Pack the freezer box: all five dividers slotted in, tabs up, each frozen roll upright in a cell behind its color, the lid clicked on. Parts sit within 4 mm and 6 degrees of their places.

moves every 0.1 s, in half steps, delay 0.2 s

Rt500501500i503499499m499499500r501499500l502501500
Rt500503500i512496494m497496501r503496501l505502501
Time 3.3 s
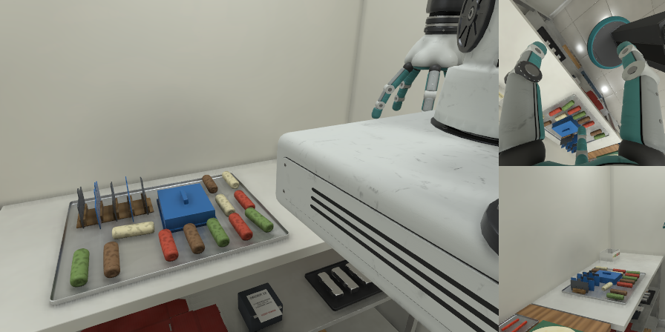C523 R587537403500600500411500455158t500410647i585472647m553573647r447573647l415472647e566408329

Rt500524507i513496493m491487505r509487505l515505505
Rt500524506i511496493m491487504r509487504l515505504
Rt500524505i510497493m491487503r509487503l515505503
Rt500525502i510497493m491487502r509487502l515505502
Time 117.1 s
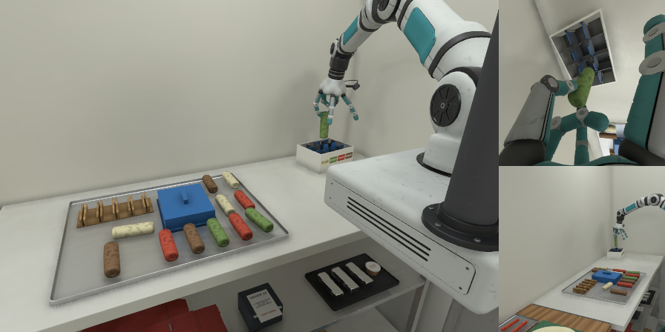C523 R576572556490598518431507428095t500475647i611464630m569595629r485520646l520506593e587479447

R498498495
hold
hold
R501498498502498501500
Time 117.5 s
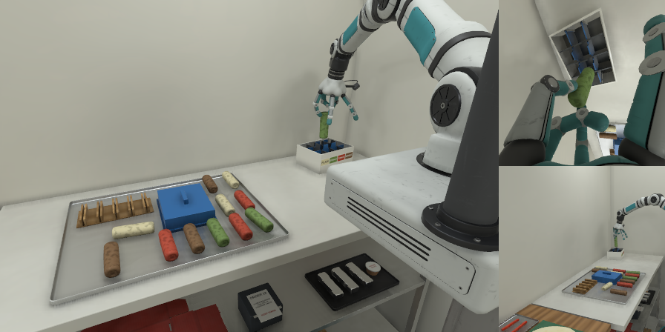C523 R576572556490598518431507428095t500475647i611464630m569595629r485520646l520506593e587479447

R501502498505496504500
R503506497509492505500
R503518497513490505500
R503530499513490505500
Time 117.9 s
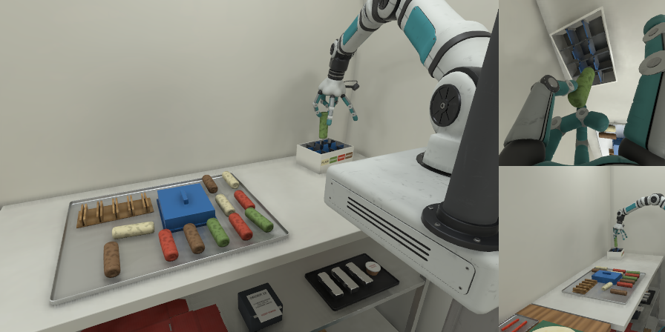C523 R575573556490598519432507427095t500475647i611464630m569595629r485520646l520506593e588478447

R501540498508494503500
R501548498504498501500
R501556498
R501558498
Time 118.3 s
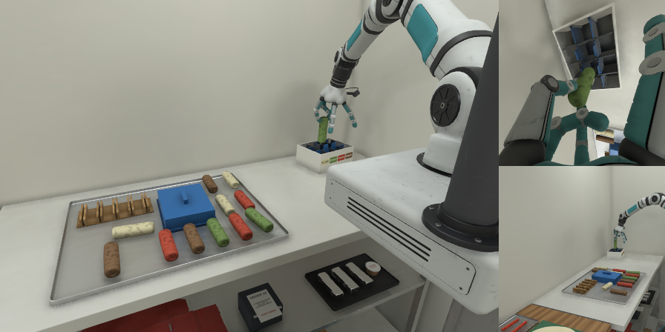C523 R576579556485595526437511423095t500475647i611464630m569595629r485520646l520506593e589478446

R501556498
R501554498
R501546498
R501534496
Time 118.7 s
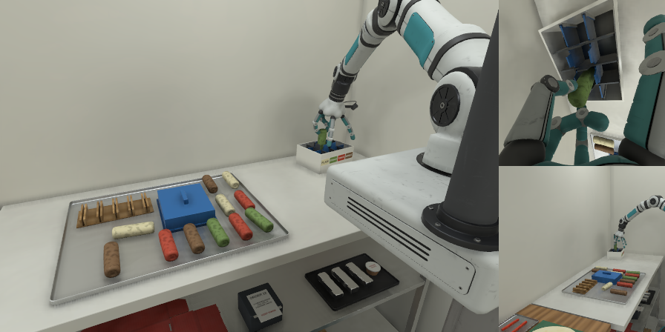C523 R576593556484595527437511423095t500475647i611464630m569595629r486520646l520506593e589483450

R501520496
R501508498
R501502498
hold
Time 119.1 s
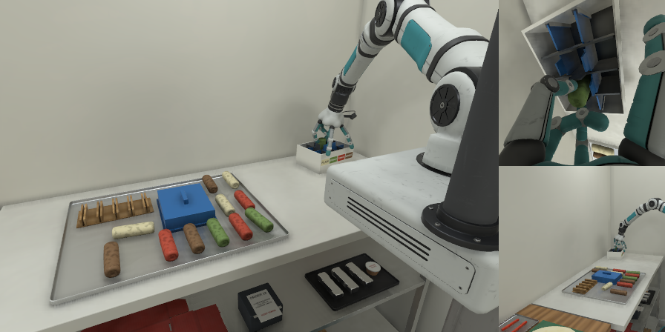C523 R576601556484595527437511423095t500475647i611464630m569595629r486520646l520506593e589488452

hold
Rt500490500r496505499
Rt500490498
Rt500491498
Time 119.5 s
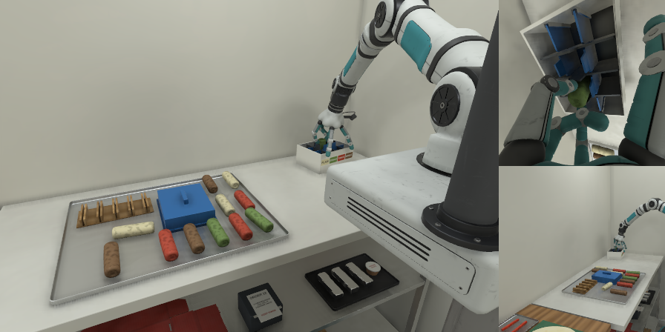C523 R576602556484595527437511423095t500475647i611464630m569595629r486520646l520506593e589488452

Rt500498500r497504501
Rt500502501r499502501
Rt500504501r500500501
hold
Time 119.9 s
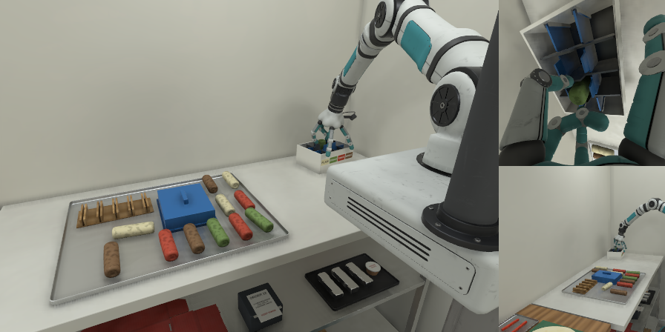C523 R576602556484595527437511423106t500465645i611464630m569595629r482524645l520506593e589488452

hold
hold
hold
R501490498
R501480498
